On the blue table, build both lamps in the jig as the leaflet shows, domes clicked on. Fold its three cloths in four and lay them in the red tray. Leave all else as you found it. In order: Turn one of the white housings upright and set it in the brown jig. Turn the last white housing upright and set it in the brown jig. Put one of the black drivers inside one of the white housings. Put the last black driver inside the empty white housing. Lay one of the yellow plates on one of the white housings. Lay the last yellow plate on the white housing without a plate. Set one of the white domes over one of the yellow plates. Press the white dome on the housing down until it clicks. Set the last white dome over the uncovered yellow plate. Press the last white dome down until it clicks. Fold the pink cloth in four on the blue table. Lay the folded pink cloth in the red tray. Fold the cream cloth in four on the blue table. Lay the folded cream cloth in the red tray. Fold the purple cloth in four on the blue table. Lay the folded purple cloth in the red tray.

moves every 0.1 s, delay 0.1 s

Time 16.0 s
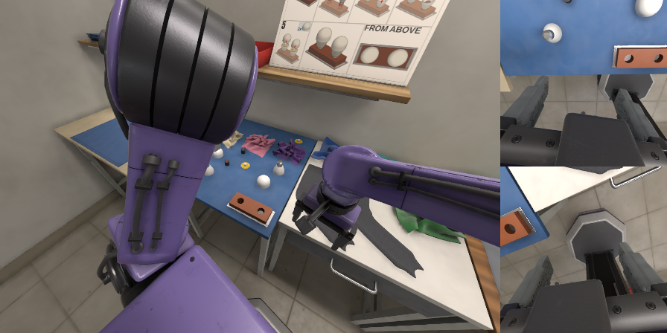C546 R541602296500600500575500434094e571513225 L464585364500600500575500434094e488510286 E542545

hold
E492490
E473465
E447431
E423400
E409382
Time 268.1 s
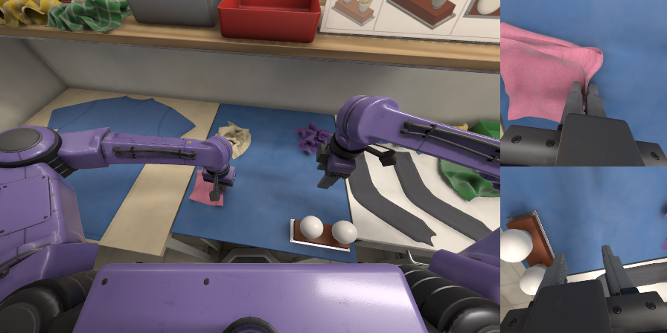C558 R553606309500600500519500598050e626557270 L475640316496600501598504481006e398564297 E500557

L498502500500500500497
hold
hold
hold
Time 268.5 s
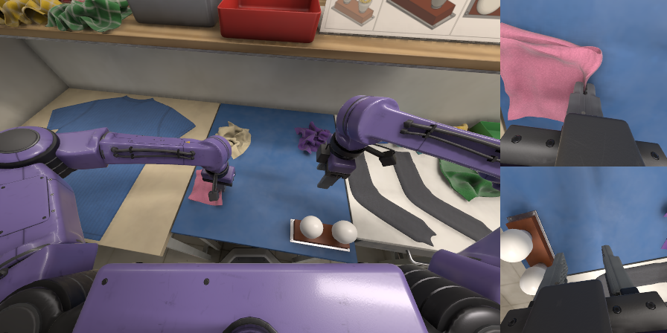C558 R553606309500600500519500598050e626557270 L475640316496600501598504481003e397564297 E500557

hold
L499503500500500500505
hold
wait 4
L498497501499500499500
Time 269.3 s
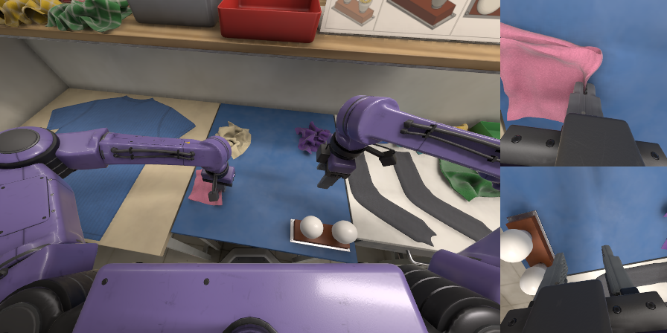C558 R553606309500600500519500598050e626557270 L475640316496600501598504481004e397564297 E500557

L497492501
L495484501499501497500
L493478501499503497500e486494489
L490471501499505497500e486492487
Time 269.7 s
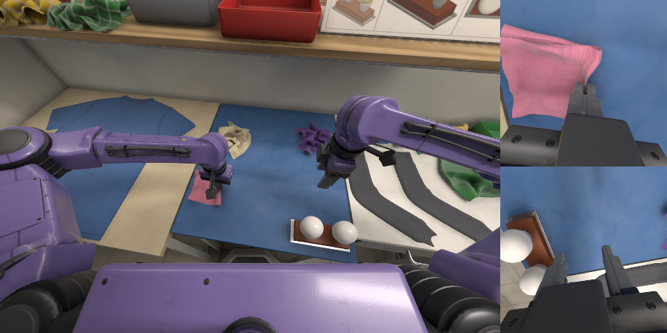C558 R553606309500600500519500598050e626557269 L473635316499600500598501480003e395562295 E500557

L488467501500507499500e485490486
L486465501500508500500e486488486
L485466502500509500500
L486470501499510500500
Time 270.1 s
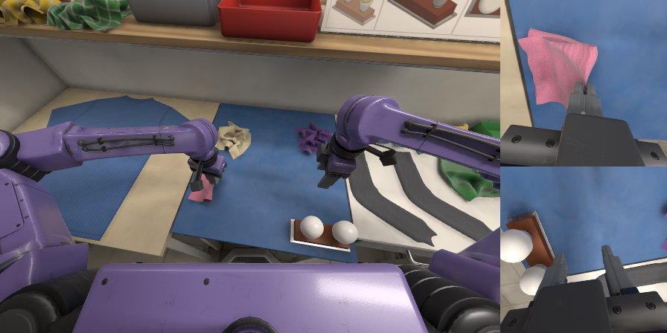C558 R553606309500600500519500598050e626557270 L469623317500600500596500471003e389559290 E500557

L488475500500511500500
L490479499500512500500
L492482499500512500500
L492484499500513500500
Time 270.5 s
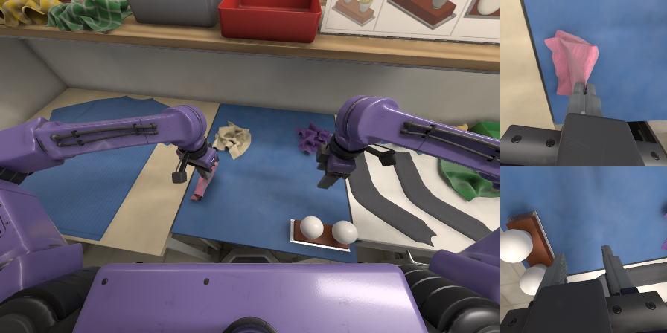C558 R553607309500600500519500598050e626557270 L465615317501600500591499458003e386556286 E500557

L492485499500513501500
L492485499500513501500e495499494
L493484499500513500500e495500494
L493485499499513500500e494501494
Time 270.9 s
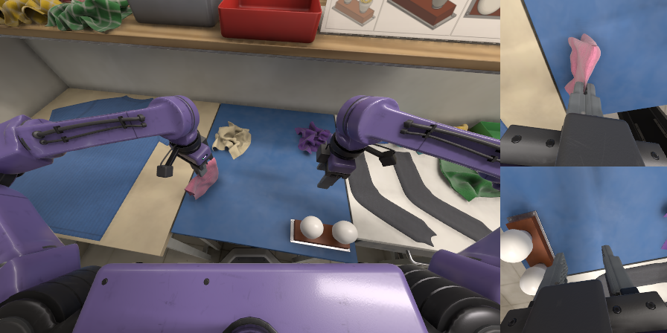C558 R553606309500600500519500598050e626557270 L462610316500600500583500444003e384555283 E500557

L492485498500514500500
L492485498500514500500
L492485498500513500500
L493485499500512500500
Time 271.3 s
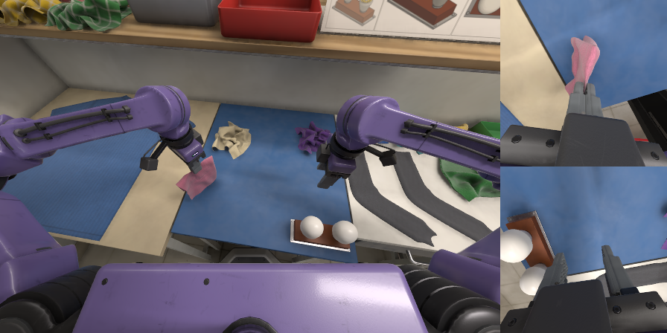C558 R553606309500600500519500598050e626557270 L460605316501600500573500432003e383555281 E500557

L494487499500511501500
L495490499500508500500
L496493499500506500500
hold
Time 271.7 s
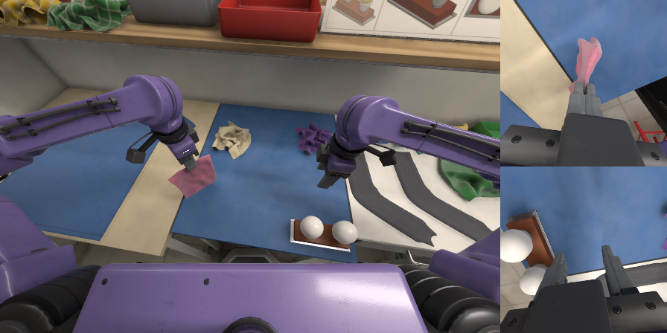C558 R553606309500600500519500598050e626557270 L457600315501600500564500423003e382554279 E500557

hold
hold
hold
hold
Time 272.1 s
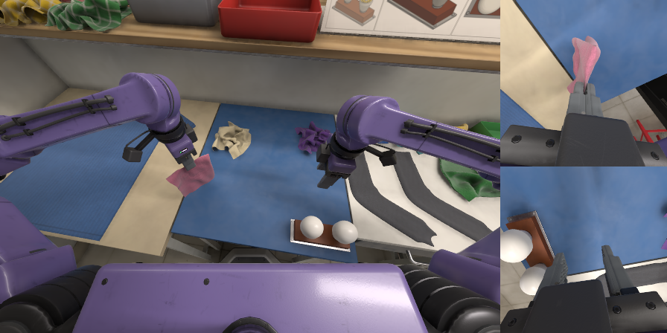C558 R553606309500600500519500598050e626557270 L457600315501600500563500423003e381554279 E500557

hold
hold
hold
hold
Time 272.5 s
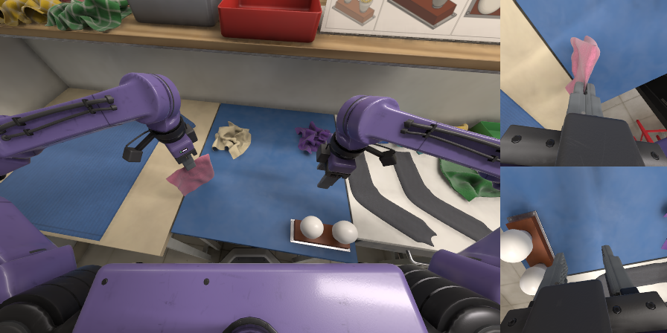C558 R553606309500600500519500598050e626557270 L457600315501600500563500423003e382554279 E500557

hold
hold
hold
hold
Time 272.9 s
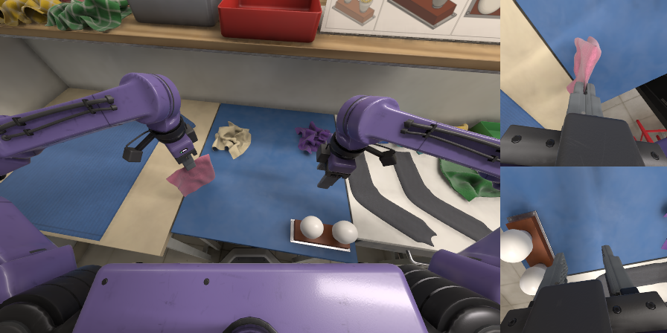C558 R553606309500600500519500598050e626557270 L457600315501600500563500423003e382554279 E500557

hold
hold
hold
hold
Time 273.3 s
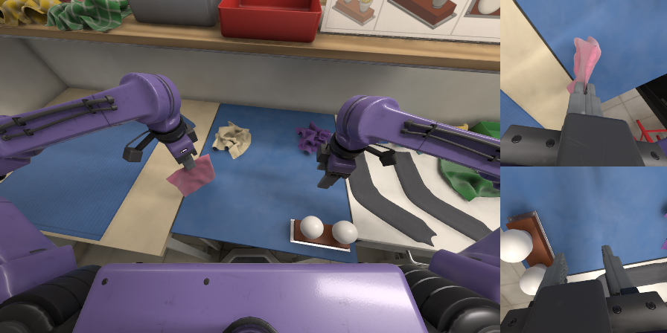C558 R553606309500600500519500598050e626557270 L457600315501600500563500423003e382554279 E500557

hold
hold
hold
hold
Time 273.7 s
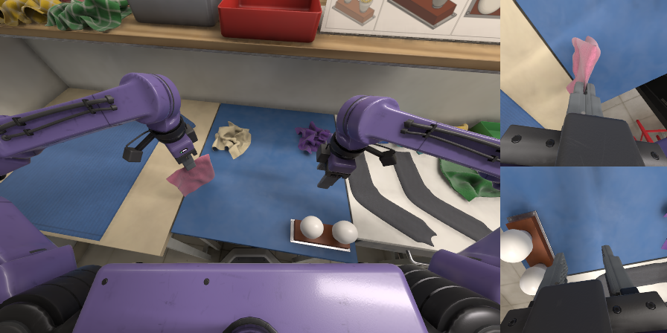C558 R553606309500600500519500598050e626557270 L457600315501600500563500423003e382554279 E500557

hold
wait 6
R500499500 L500498500
R500495500e500496501 L500495500e501496502
R500489500e500489501 L500489500e501490502
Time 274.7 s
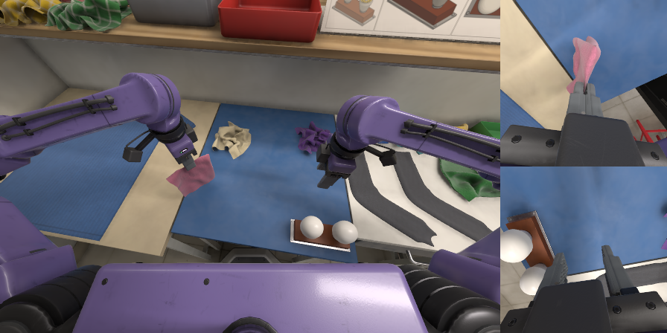C558 R553606309500600500519500598050e626557270 L457600315501600500563500423003e382554279 E500557

R500482500e500482501 L500482500e501483502
R500476500e500476500 L500477500e501477501
R500471500e499471500 L500471500e501472500
R500466500e499469500 L500466500e501468500
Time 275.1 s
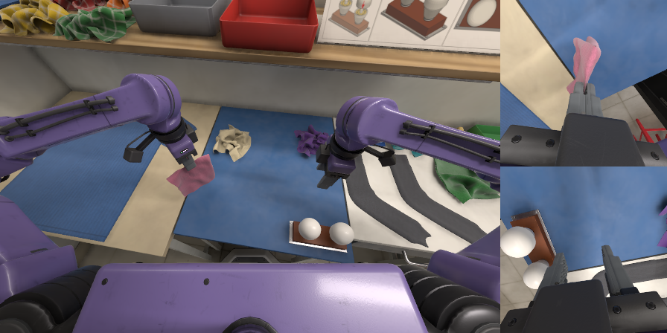C558 R553607309500600500519500598050e626557270 L457600315501600500563500423003e382553279 E500557

R500467500e499469500 L500466500e501468500
R500468499e499470500 L500468499e501469500
R500471500e500471500 L500472499e501471500
R500472500e500472500 L500473500e500472500
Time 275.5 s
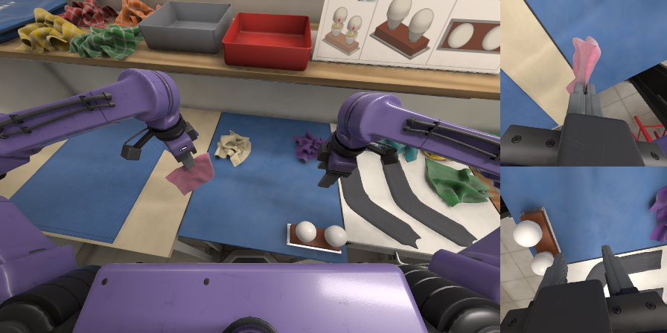C558 R553605309500600500519500598050e626557270 L457599315501600500563500423003e382554279 E500557

R500472500e500472500 L500472500e501472501
R500472500e500472500 L500471500e501472501
R500472500e500472500 L500472500e501472501
R500472500e500472500 L500472500e500472500
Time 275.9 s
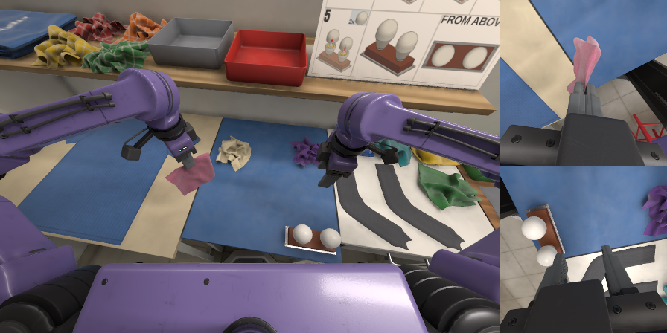C558 R553605309500600500519500598050e626556270 L457599315501600500563500423003e382552279 E500557

R500472500e500472500 L500472500e500472500
R500472500e500472500 L500472500e500472500
R500472500e500472500 L500472500e500472500
R500473500e500473500 L500473500e500473500
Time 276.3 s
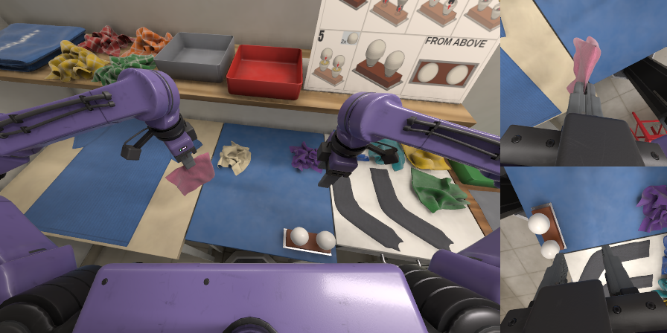C558 R553605309500600500519500598050e626556270 L457599315501600500563500423003e382552279 E500557

R500473500e500474500 L500473500e500473500
R500476500e500475500 L500476500e500475501
R500480500e500476500 L500480500e500477501
R500487500e500482500 L500487499e500484501
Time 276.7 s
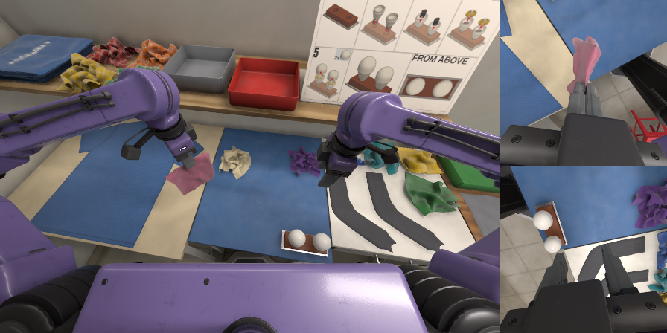C558 R553605310500600500519500598050e626556270 L457599315501600500563500423003e382553279 E500557

R500493499 L500493499
hold
hold
hold
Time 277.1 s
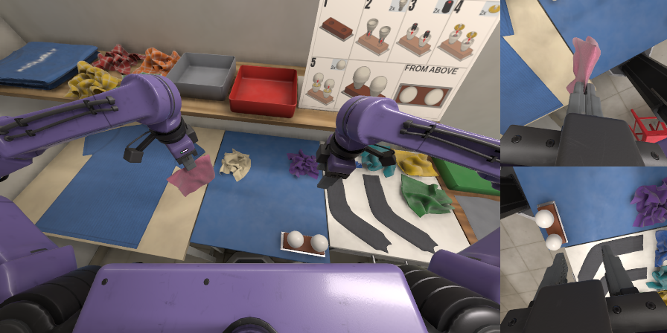C558 R553606309500600500519500598050e626557270 L457600315501600500563500423003e382554279 E500557

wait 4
L501496501501502501500
L502492502502504501500
L504485504504507502500
L505480505505509502500
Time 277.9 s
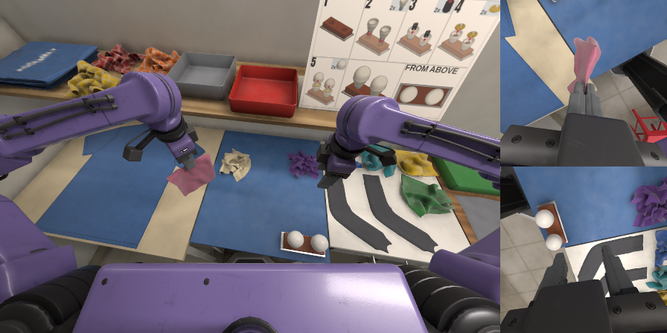C558 R553606309500600500519500598050e626557270 L458599316500600502561501421003e382553280 E500557

L507475506506512502500
L509472507507513503500
L509470508508514503500
L510470508508515503500e510488506
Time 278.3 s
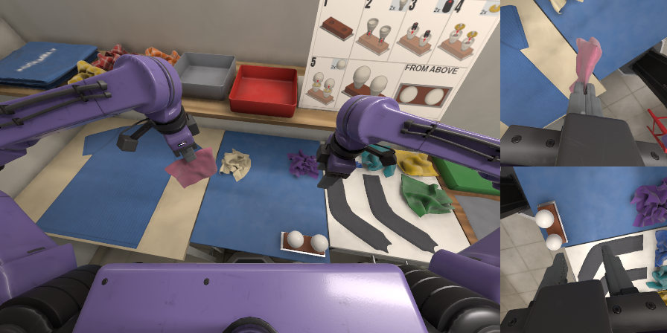C558 R553606309500600500519500598050e626557270 L460590318497600509549509413003e386548281 E500557

L509470508508515503500e509491506
L509469508508515503500
L509469508508514503500
L510469508508514503500
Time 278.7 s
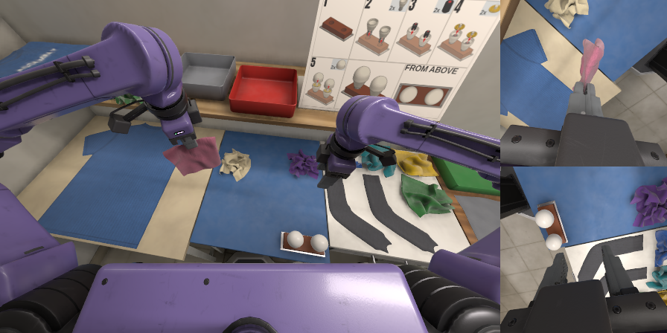C558 R553606309500600500519500598050e626557270 L463579321496598520532520407003e389544283 E500557

L510470507508514503500
L510470508509514503500
L511470509509514502500e509494505
L513470510509514502500e511494507
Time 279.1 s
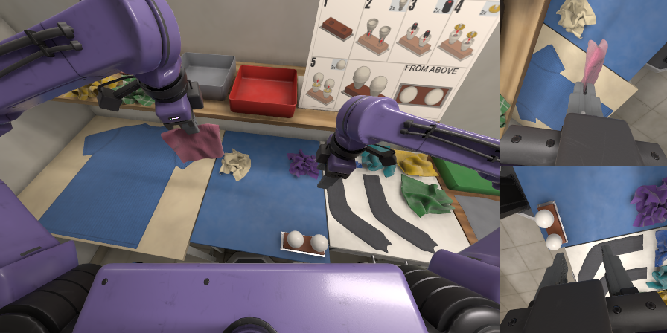C558 R553606309500600500519500598050e626557270 L467569324497595530515530406003e392540284 E500557

L517471513510512502500e515494510
L522472516511510502500e518492511
L528473520513508501500e523493514
L532473522514507500500e526494516
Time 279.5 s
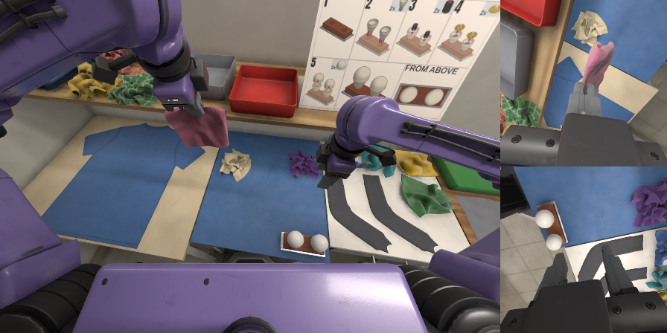C558 R553606309500600500519500598050e626557270 L473559328500591541501541409003e398538288 E500557

L535474524514506499500e528496517
L536474526515505499500e529497517
L536476527514505499500e530499517
L535478528514505499500e530502516
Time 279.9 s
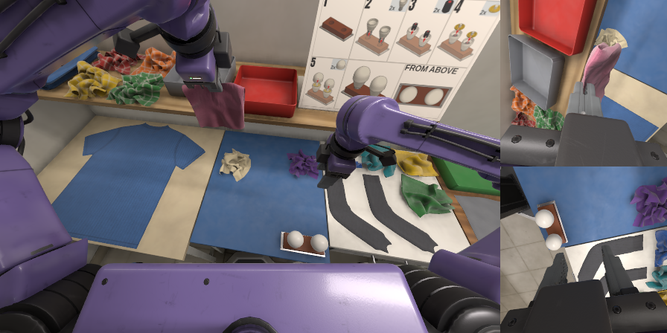C558 R553606309500600500519500598050e626557270 L485549337503583556495556417003e409536294 E500557

L533482531513504499500e529506516
L531487534512504499500e528509516
L528491538510503498500e528512516
L526496541508503498500e527515516
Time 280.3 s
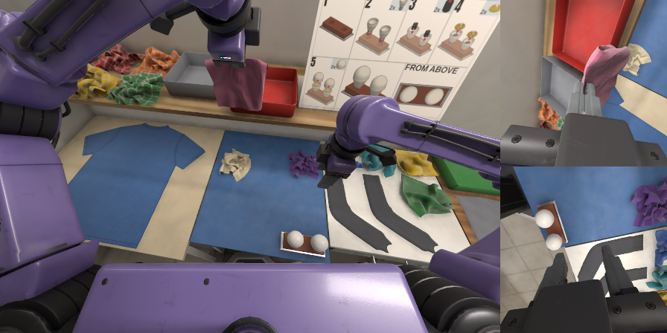C558 R553606309500600500519500598050e626557270 L497543348507574567491567426003e419538300 E500557

L525499543507502498500e528516515
L524501544507502499500e528515513
L523503544507501499500e528514511
L521504543506501499500e526514509
